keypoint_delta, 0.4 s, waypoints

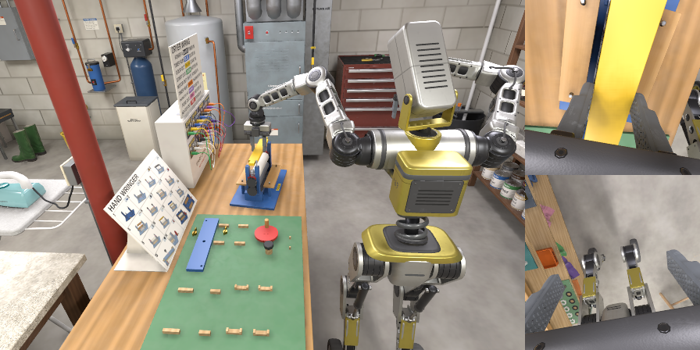R 577 472 1251, 0 100 0, 100 0 -8, 110. L -40 624 1302, 0 100 0, 98 0 -22, 40. Base. Camera 833, -2 50 86, 100 4 0

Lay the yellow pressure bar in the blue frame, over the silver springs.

R500500500 L503506499484501502506499498
